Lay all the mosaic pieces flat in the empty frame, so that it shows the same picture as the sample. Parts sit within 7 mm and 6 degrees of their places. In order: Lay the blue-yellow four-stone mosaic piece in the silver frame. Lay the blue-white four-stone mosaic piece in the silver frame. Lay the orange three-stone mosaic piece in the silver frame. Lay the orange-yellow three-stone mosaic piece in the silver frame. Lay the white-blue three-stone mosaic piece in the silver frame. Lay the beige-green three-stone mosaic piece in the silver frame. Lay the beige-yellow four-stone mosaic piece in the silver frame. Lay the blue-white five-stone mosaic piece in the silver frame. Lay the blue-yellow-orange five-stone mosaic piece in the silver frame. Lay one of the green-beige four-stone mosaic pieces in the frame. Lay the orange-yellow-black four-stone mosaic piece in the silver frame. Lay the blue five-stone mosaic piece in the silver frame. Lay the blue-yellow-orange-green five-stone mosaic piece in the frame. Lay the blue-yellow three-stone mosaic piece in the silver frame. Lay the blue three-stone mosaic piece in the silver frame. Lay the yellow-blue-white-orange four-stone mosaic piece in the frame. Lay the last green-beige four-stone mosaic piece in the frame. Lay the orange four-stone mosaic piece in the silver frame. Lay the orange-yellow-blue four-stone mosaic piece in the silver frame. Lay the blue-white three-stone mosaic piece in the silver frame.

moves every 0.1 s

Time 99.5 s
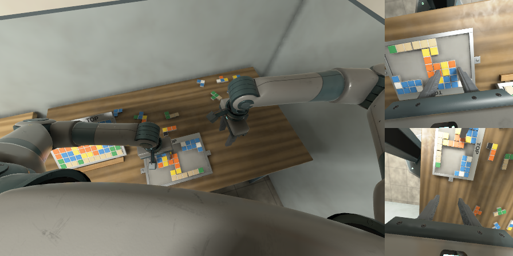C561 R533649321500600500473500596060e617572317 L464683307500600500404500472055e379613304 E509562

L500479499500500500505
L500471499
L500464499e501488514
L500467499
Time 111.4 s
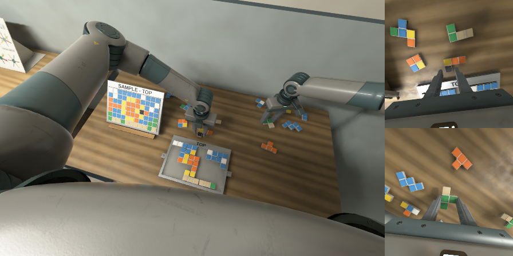C562 R596680358499600500401499485048e640569296 L508684342500600499595500470038e437570351 E509562

R449483446499508500500
R445490442499508500500
R445493442499509500500
R445495441499509500500
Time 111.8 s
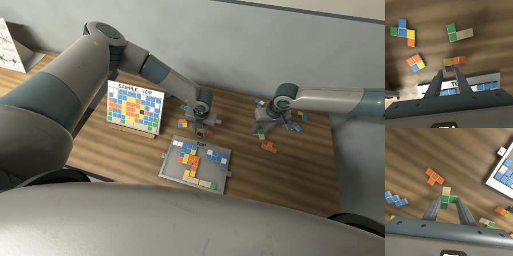C562 R576674337500600500400500496048e641569295 L508684342500600499595500470038e438570351 E509562

R445496442499509500500
R445497442500509500500
R445498442500509500500e477525516
R445498442500509500500
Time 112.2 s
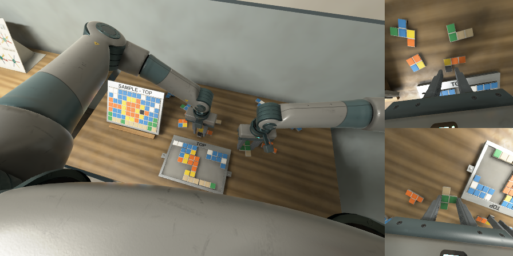C562 R559673319500600500400500506048e635577299 L508684342500600499595500470038e438570351 E509562

R445499442499509500500 L499499499
R446501442499509500500
R447504443499509500500
R452511449500508500500
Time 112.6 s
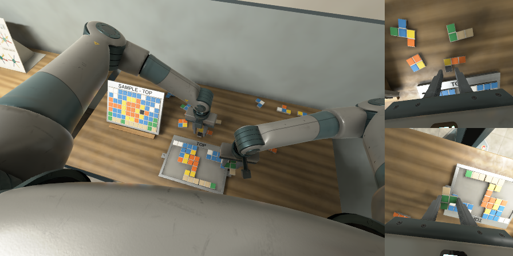C562 R538674296501600500402501518048e620592305 L508684342500600499595500470038e438570351 E509562

R460518457500508500500
R474522471500506501500
R486520485500504501500
R495513494
